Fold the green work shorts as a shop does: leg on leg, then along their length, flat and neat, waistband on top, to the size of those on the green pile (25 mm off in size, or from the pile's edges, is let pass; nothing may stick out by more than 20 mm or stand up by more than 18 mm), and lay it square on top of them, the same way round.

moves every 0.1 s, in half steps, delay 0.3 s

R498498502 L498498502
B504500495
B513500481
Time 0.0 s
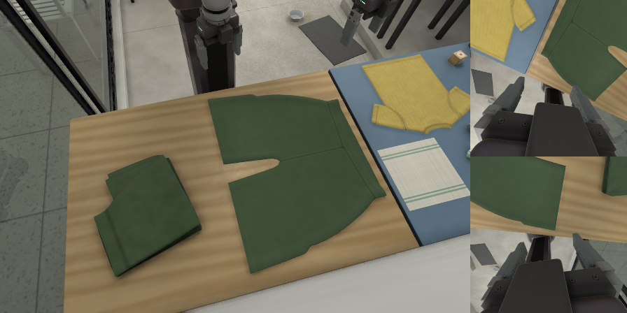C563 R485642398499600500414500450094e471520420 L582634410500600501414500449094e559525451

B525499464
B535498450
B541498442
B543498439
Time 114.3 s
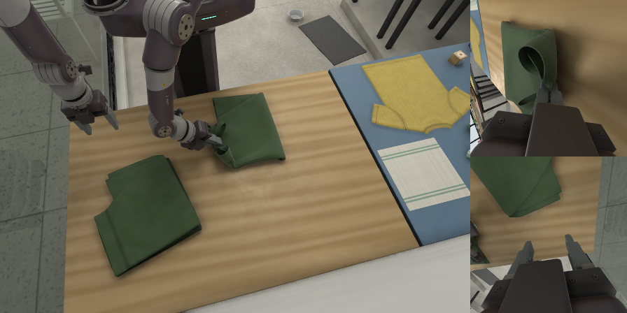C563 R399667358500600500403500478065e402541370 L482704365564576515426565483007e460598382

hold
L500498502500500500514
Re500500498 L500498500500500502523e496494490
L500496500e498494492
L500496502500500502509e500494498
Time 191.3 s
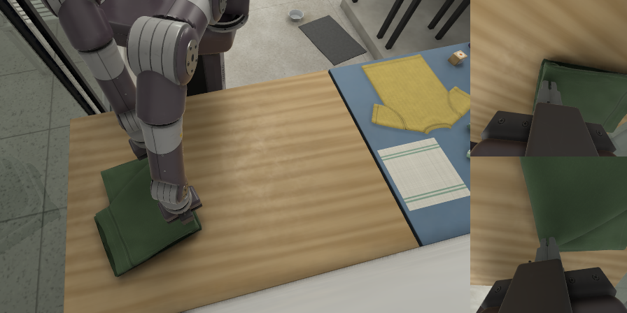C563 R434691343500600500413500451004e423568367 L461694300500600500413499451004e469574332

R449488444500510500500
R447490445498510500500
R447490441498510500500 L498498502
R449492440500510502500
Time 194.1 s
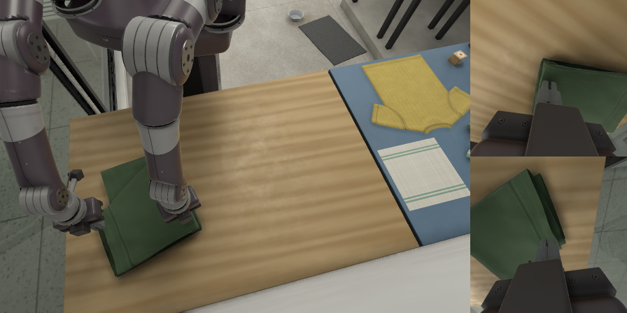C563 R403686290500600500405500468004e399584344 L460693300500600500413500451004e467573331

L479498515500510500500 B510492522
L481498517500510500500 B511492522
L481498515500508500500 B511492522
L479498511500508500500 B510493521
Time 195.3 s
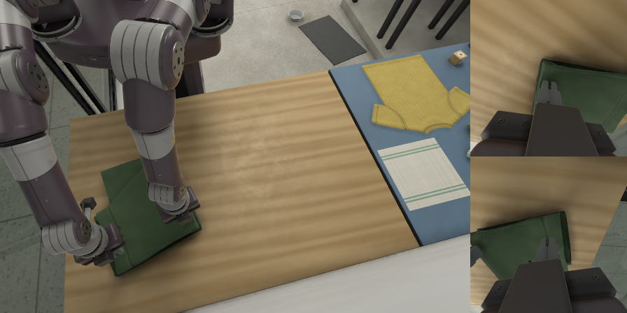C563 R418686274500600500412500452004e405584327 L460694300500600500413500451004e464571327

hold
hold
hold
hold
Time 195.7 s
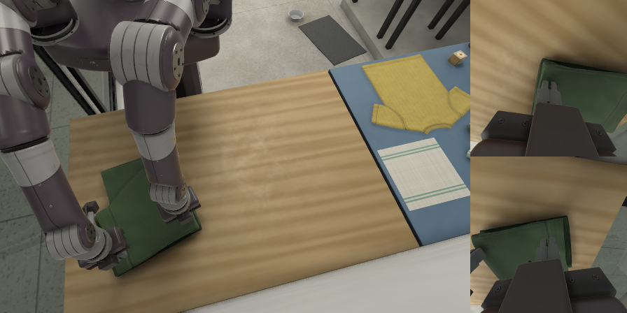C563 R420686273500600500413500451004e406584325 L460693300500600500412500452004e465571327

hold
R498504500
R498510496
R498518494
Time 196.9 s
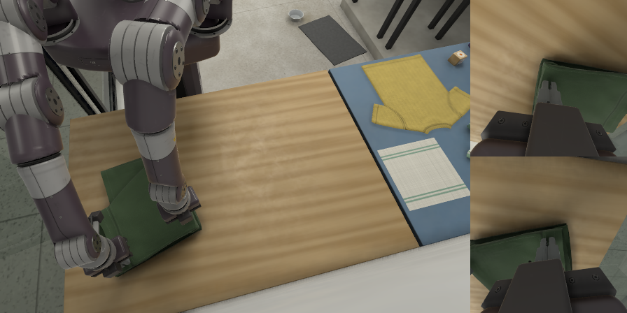C563 R419697270500600500413500451004e405598324 L460693300500600500412500452004e465571327

hold
R500498504
hold
hold
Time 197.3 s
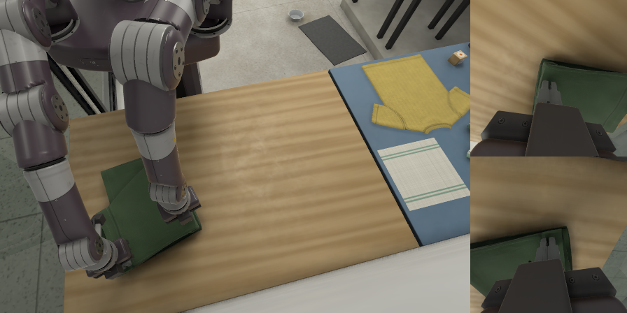C563 R418699269500600500413500451004e404601324 L460693300500600500412500452004e465571327

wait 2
R500500502
R500504502
R498504504
R500502502
R500502502
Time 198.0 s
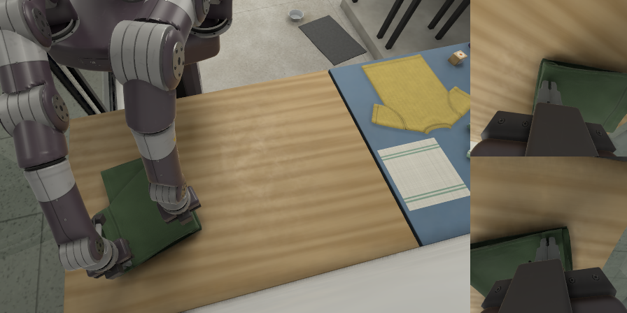C563 R418700269500600500413500451004e404602324 L460693300500600500412500452004e465571327

hold
hold
hold
R500500502
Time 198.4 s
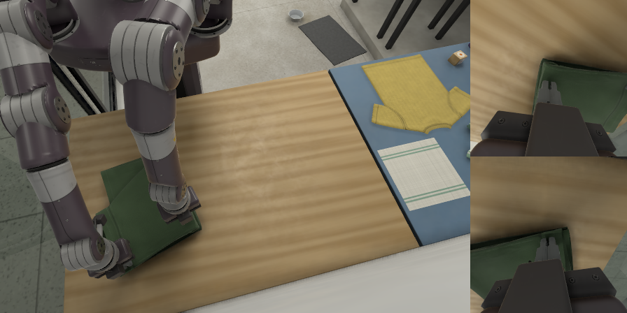C563 R418701269500600500413500451004e404603325 L460693300500600500412500452004e465571327

R500502502
R498502504
hold
hold
R498502504
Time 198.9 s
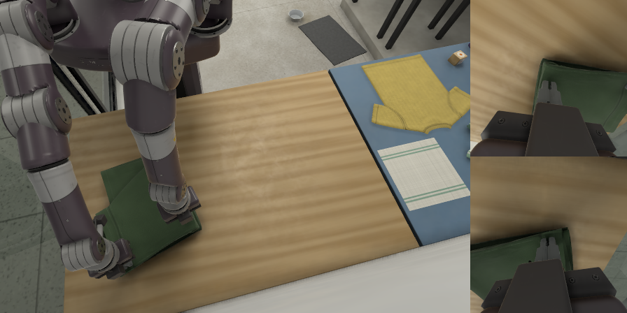C563 R418701269500600500413500451004e404604325 L460693300500600500412500452004e465571327

R496502504
R492502504
R490502504
R488502505
R486502507
R486502507
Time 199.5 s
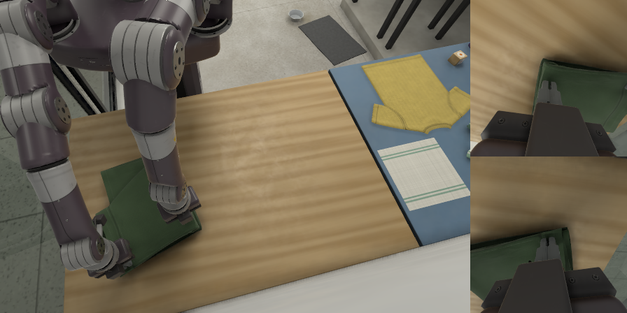C563 R418701269500600500413500451004e404603324 L460693300500600500412500452004e465571327

R488502507
R488502507
R488502507
R490502504
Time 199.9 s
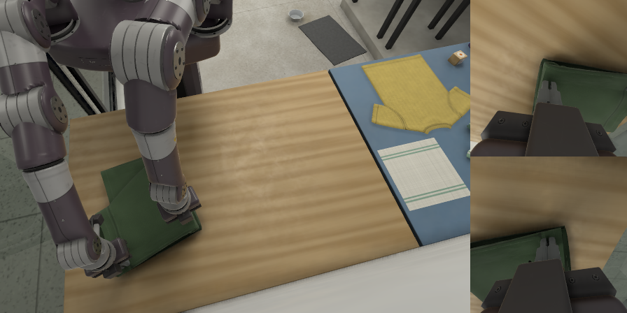C563 R416701270500600500413500451004e403602324 L460693300500600500412500452004e465571327

hold
hold
hold
R496490504
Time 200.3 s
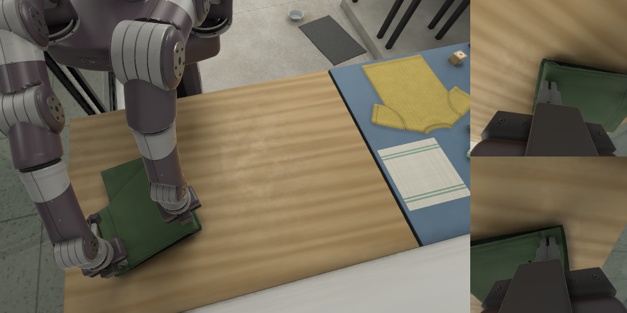C563 R415701270500600500413500451004e402601324 L460693300500600500412500452004e465571327

R494480506
R495470510
R493460512500498500500
R483462527
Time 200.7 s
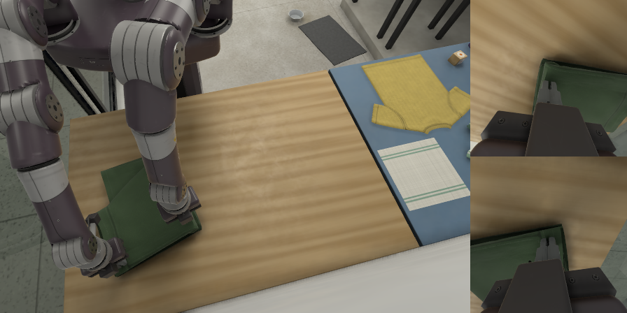C563 R414699270500600500413500451004e402599324 L460694300500600500412500452004e465571327

R472468541
R464476550
R463486554
R465494552
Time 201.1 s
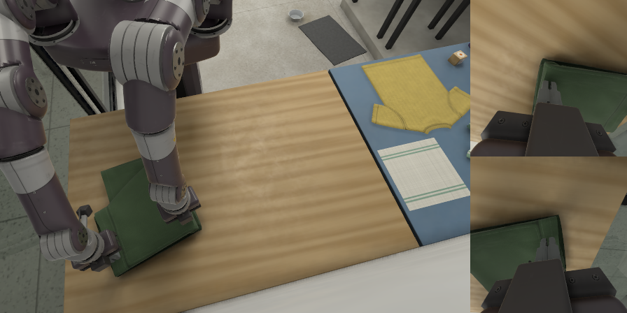C563 R411692275500600500413500451004e400585325 L460693300500600500412500452004e465571327

R465498552
R467500552
R469502552
R468502550
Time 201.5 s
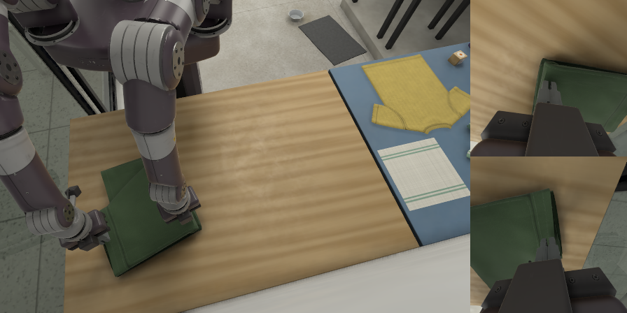C563 R402690288500600500413500451004e396576328 L460693300500600500412500452004e465571327

R472502545
R480502533
R487502523
R495502514
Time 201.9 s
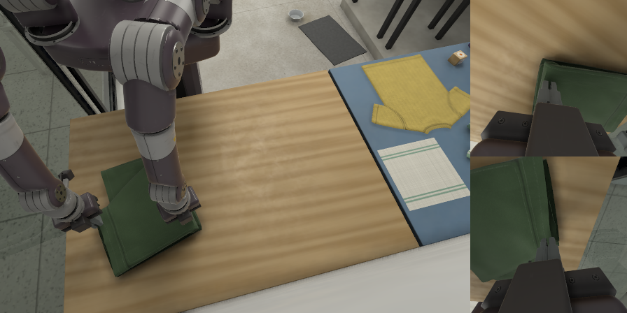C563 R396691298501600500413500450004e393571330 L460693300500600500412500452004e465571327

hold
R500498502
hold
hold
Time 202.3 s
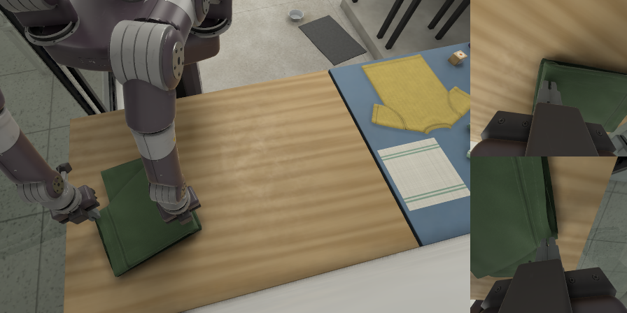C563 R394692300500600500413500450004e392571331 L460693300500600500412500452004e465571327

hold
hold
R502498500
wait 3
R504502504500502502500 L502500498
R508506504 L506500494
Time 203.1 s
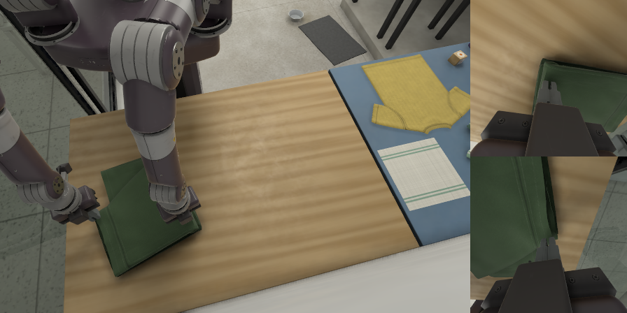C563 R395692300500600500413500450004e392571331 L460693300500600500412500452004e465571327

R512510503 L507502490
R512514505 L509506490
R510516505 L508510492
R508518504 L506512494
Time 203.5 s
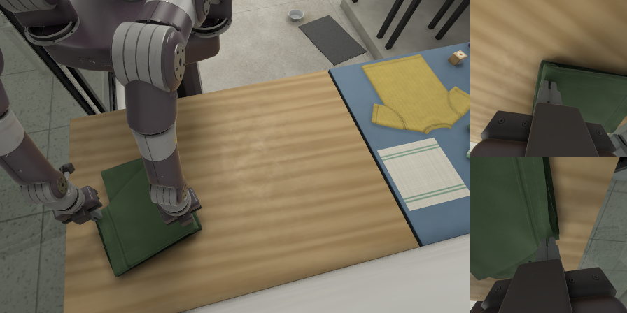C563 R396694301499600500413500451004e393572330 L461694298500600500412500452004e465572326

R506518504 L504514496
R504518502 L504514496
R502516502 L502514500
R502510502 L502510500
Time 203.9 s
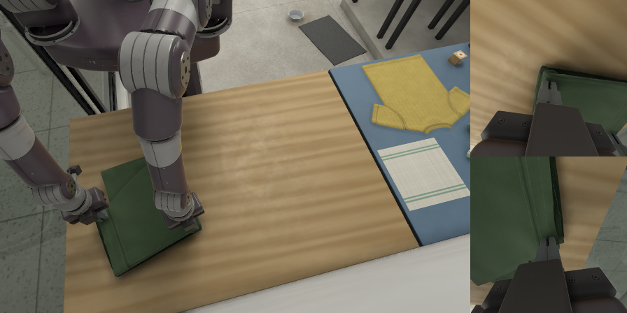C563 R398698301499600500413500451004e395576330 L462697296500600500412500452004e467576325

hold
R500500502 L500500502
L500500502
hold
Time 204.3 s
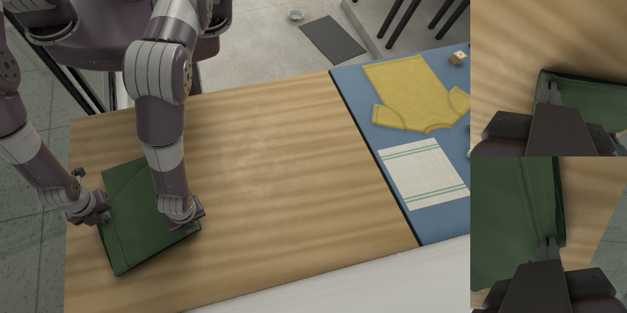C563 R398700301499600500413500451004e395578329 L463699296500600500412500452004e467578325

hold
hold
R500500502 L500500502
R500502502 L500502502
R500504502 L500504500
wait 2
L500502502
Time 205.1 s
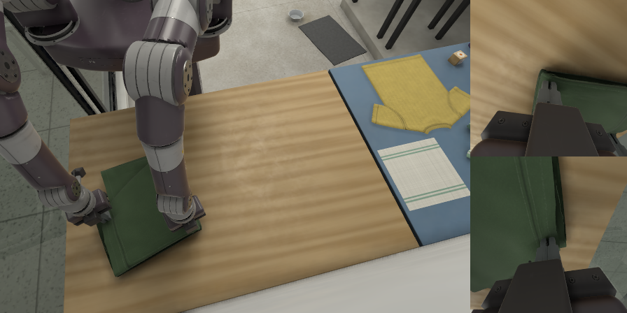C563 R398701301500600500413500451004e395579329 L463700296500600500412500452004e467579325

R500504502
R498504502
R496502500 L500502500
R494502498
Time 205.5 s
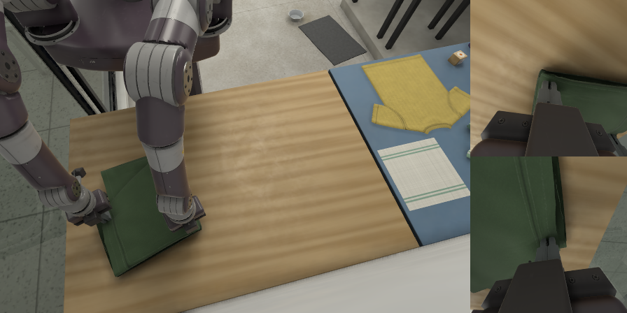C563 R398701301500600500413500451004e395579329 L462700296500600500412500452004e467579325

R492504498
R492504498
R494502498 L500504502
R494502500
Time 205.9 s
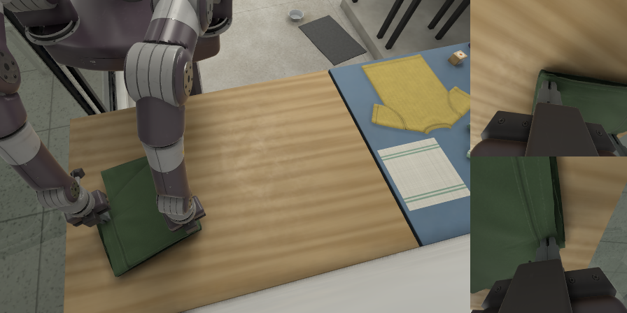C563 R397701300500600500413500451004e394579329 L462700296500600500413500452004e467579325

R496504500
L502502500
hold
hold
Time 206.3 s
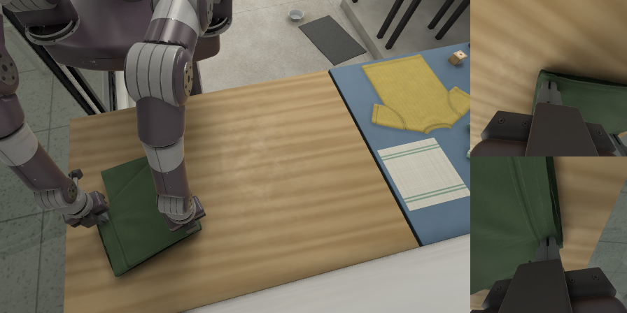C563 R397701300500600500413500451004e393580329 L463700296500600500413500452004e467579325

R496492502 L500496502
R496480502 L500486504
R496472508500502500500 L498478506498498498500
R497462514 L495474510
R496460530498500500500 L491474516
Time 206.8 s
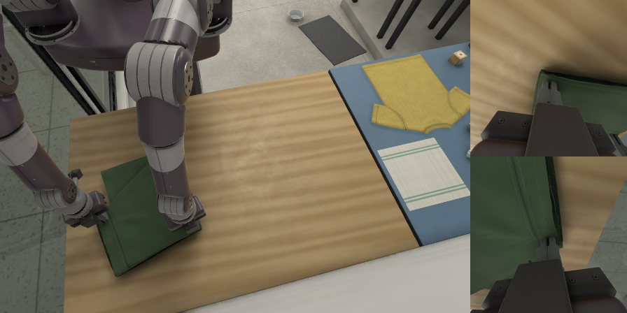C563 R396700300500600500413500451004e393578329 L463700296500600500413500452004e467578325

R494464546 L487480525
R495472554 L484486533
R497480558 L480492537
R499486558 L478498539
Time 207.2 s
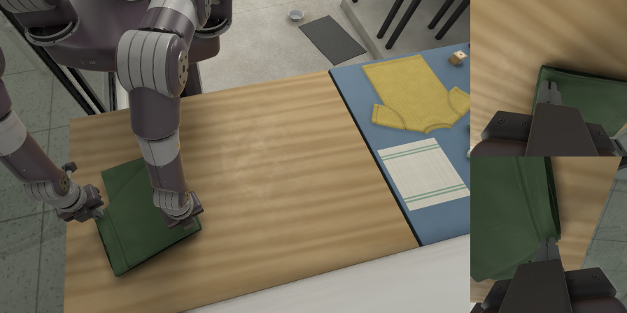C563 R395691306500600499412500452004e392568333 L461694299501600499413500451004e465572327

R503490558 L480502537
R507492558 L482508533
R511494558 L484514531
R513496555 L491518520
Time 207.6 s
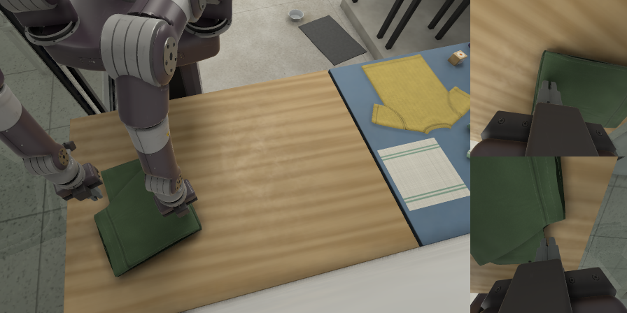C563 R395688317500600499412500452004e393562337 L457694306501600499413500451004e460569328

R512496549e513496523 L497522514e498512496
R510498536e511498521 L500520508
R507500528e511500513 L502518504
R505498516e506500506 L502510502
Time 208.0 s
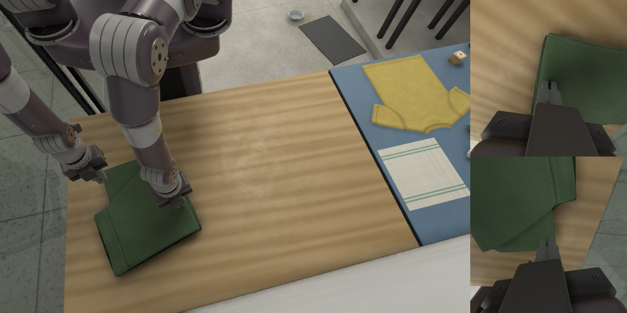C563 R397687330500600499412500452004e396560341 L454698312501600499413500451004e458572328

R502498504e504500502
Re502502500
L500502502
hold
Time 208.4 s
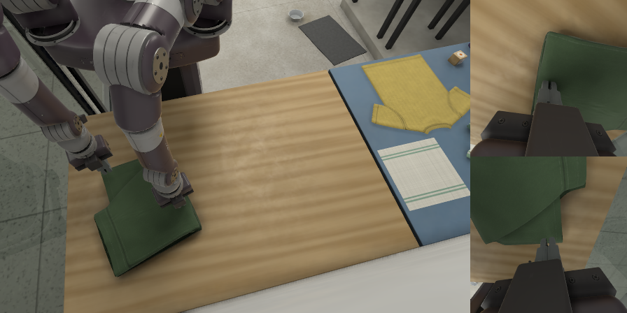C563 R398687334500600499412500452004e397560343 L454700312501600499413500451004e458574328

hold
L500504502
L500506502
hold
hold
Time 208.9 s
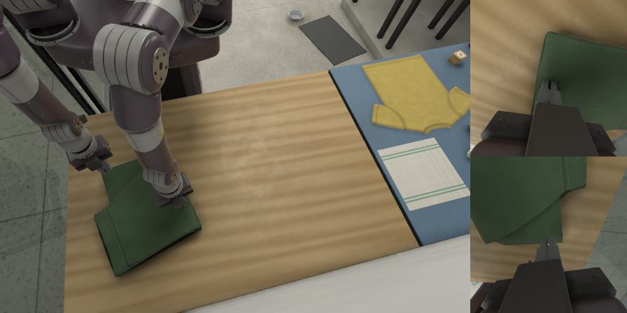C563 R398687334500600500412500452004e397560343 L454700312501600499413500451004e458574328

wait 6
R506498502 L502498502
R510498501e508502508 L502492502e502500498
R516498501e512502507 L502484504
R522498503e518504507 L502476504500500502505
R528500503e521504511 L506472504
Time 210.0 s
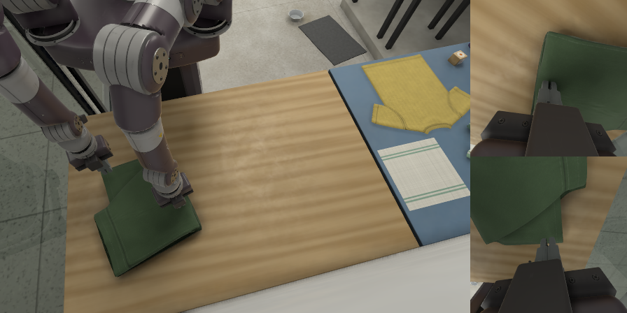C563 R399687334500600500412500452004e398560344 L454700312501600500413500451004e458574328

R534500500e523508517 L510468507500500500508e506486500
R542500500502500500500e527508515 L521464511e516464503
R546502500e530508508 L535464514500500500508e528464503
R548502500 L547466518e536464504
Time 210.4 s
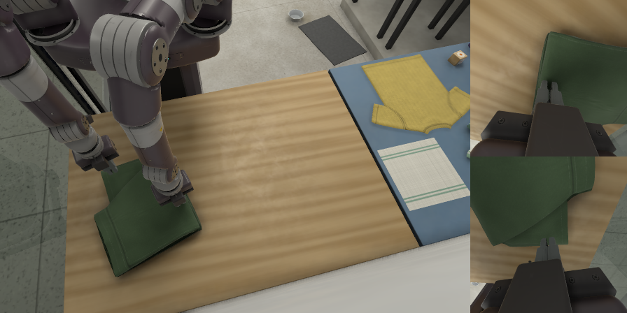C563 R405687333500600500412500452004e402561347 L455694313500600500413500451015e459568329

R550502497 L553468519500500500509e542470504
R552502497 L555472521e544474504
R556502497 L555476523502500500509e544478504
R562504497 L553478523e544478506
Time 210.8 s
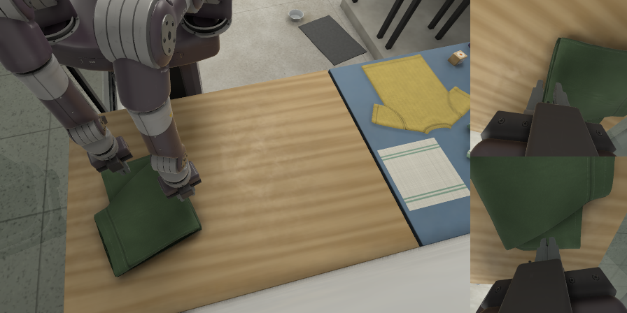C563 R416688333500600501412500452004e409562348 L464686316500600499413499451032e467560330

R566506497 L551480523500500500509e545480510
R564508495 L553482523
R560510495 L555482523500500500509
R554510493 L555482523
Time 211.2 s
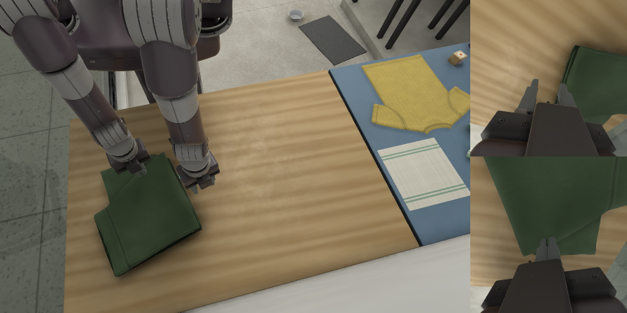C563 R427689332499600500412500452004e418565350 L475682320500600500413500451051e477554332

R548514494 L555484525502500500508
R536522494 L553486523
R524526495 L549488522500500500505
R514524499 L543490518
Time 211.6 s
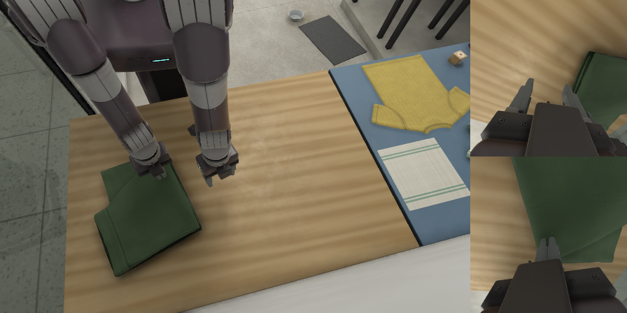C563 R440692330499600500412500452004e425570351 L487678325500600500413500451068e488550334

R504520502 L537492514500500500503
R500516502 L529494511
R498510502 L518496507
R498504502 L508496506
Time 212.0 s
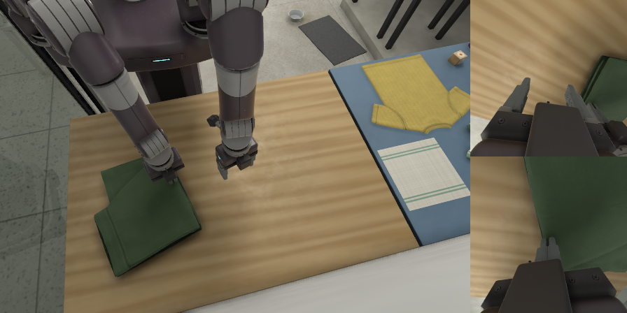C563 R446698329499600501412500452004e427576350 L499676330500600500413499451075e497549337

Le493504526
L498498500e491504524
Le491506524
hold
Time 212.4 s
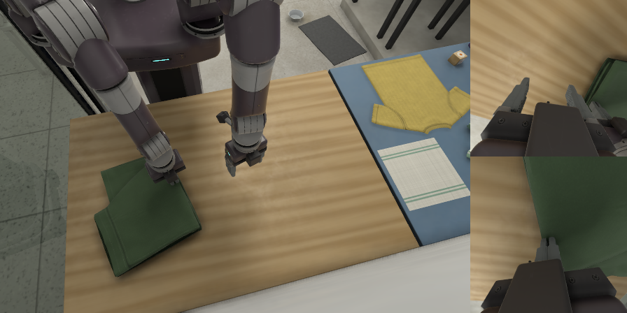C563 R446699329500600500412500452004e428578350 L502676331499600500413499451075e500548338

hold
hold
R498502502
R498504502
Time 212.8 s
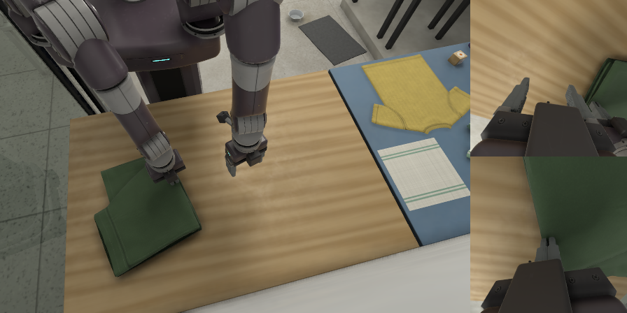C563 R446699329500600500412500452004e428577350 L502676331500600500413500451075e500548338

R498504502
hold
R498502502
hold
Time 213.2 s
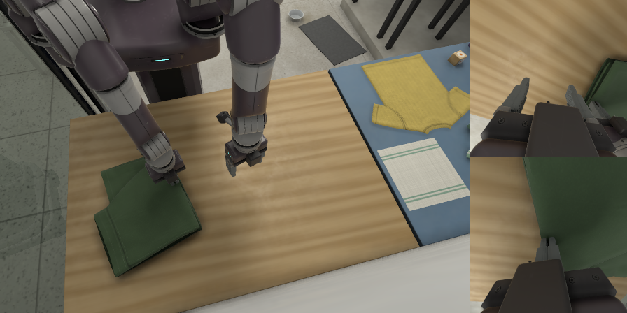C563 R446700329500600500412500452004e428578350 L502676331500600500413500451075e500548338

R500504502
hold
R498502502
hold
R498504502
hold
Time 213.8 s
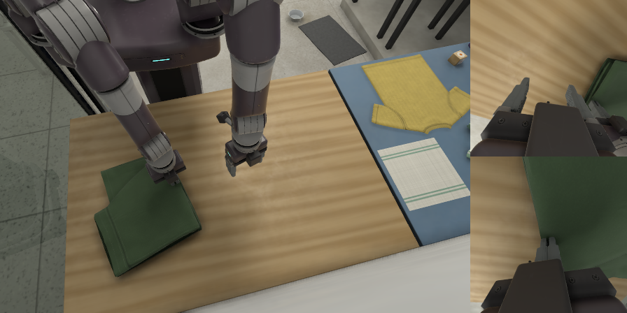C563 R446701329500600500412500452004e428578350 L502676331499600500413500451075e500548338

hold
R498492502
R496484504500498500500
R495478510
R491474516
R483476527
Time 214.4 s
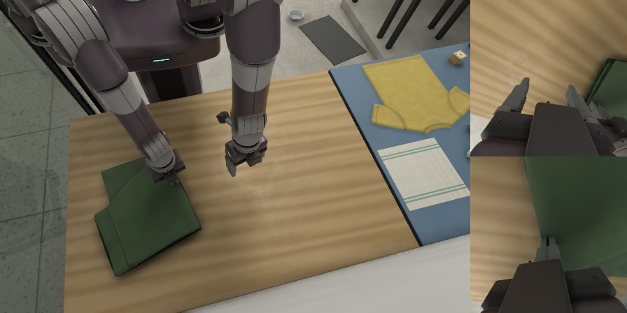C563 R446699329500600500413500451004e428577350 L502676331499600500413500451075e500548338

R478482537
R476490543
R476498543
R474504543
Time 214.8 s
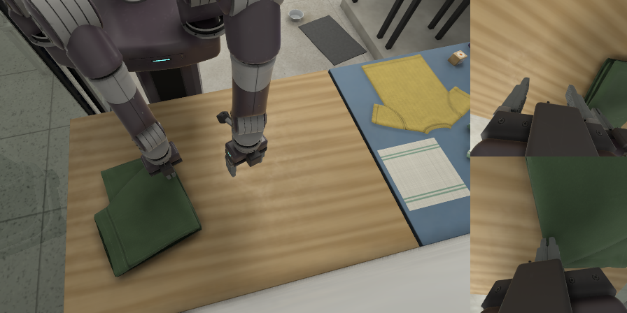C563 R443694335500600500413500451004e426571353 L502676331499600500413500451075e500548338

R476510541
R484516531
R489522521
R495524512
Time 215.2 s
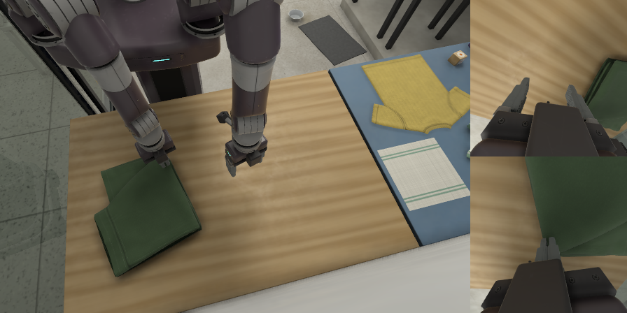C563 R438695344500600500413500451004e426569356 L502676331499600500413500451075e500548338

R496520506
hold
R498502502
hold
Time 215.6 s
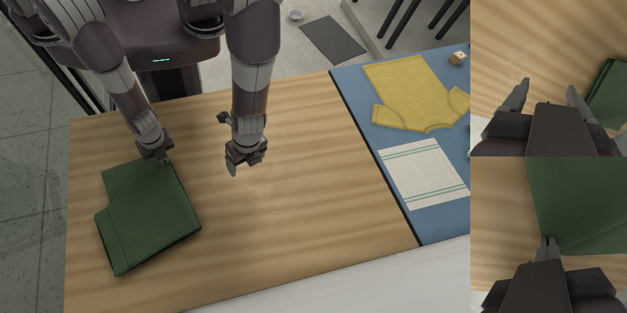C563 R436700347500600500413500451004e427574357 L502676331499600500413500451075e500548338

hold
hold
R498502502
R498504502
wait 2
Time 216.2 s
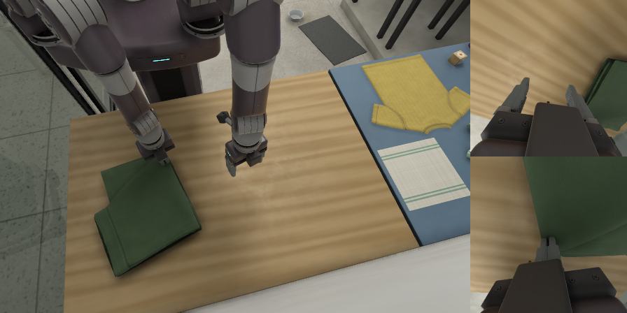C563 R436701347500600500413500451004e427574356 L502676331499600500413500451075e500548338

R496504502
hold
hold
hold
hold
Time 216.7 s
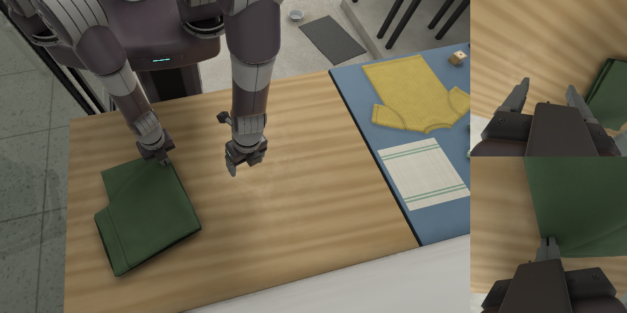C563 R437701347500600500413500451004e427574356 L502676331499600500413499451075e500548338

hold
R498504502
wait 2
R496492502
R496486502
R494478502
R494466500500500498510
R488458499
R482452497500500500522
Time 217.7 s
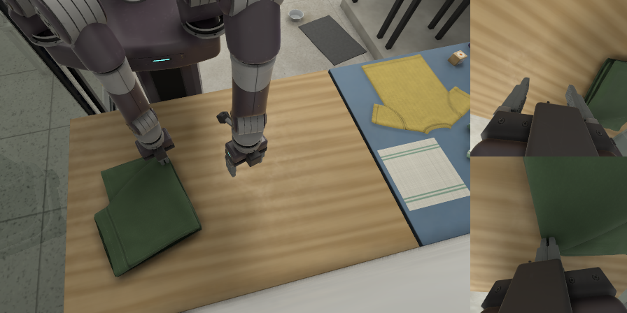C563 R436699347500600500413500451004e426572357 L502676331499600500413500451075e500548338

R472452493
R463456490500500500514
R455456486
R451454484500500502513
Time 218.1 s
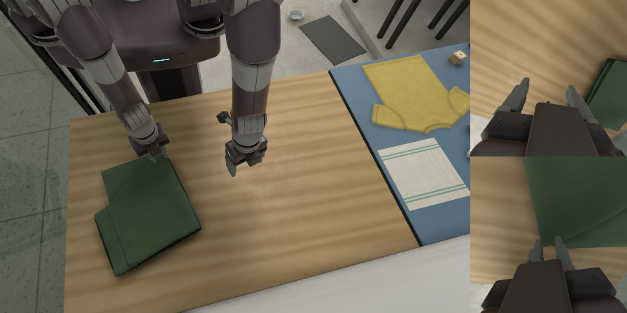C563 R433689346501600500413500451028e422562357 L502676331499600500413499451075e500548338

R453452484
R455450486500500502513
R453448486
R451446484500500500513
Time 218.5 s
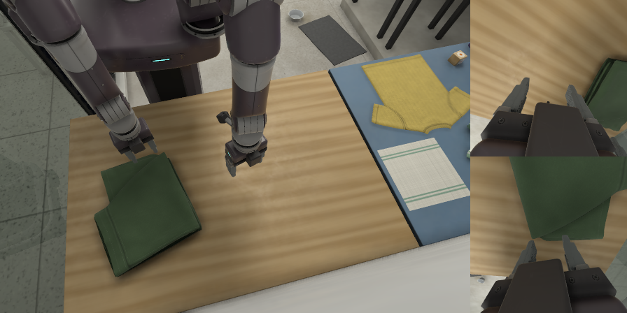C563 R424679342501600500413500451055e413553357 L502676331499600500413500451075e500548338

R449444485
R449444485500500502509
R455450486
R461458488500500502504
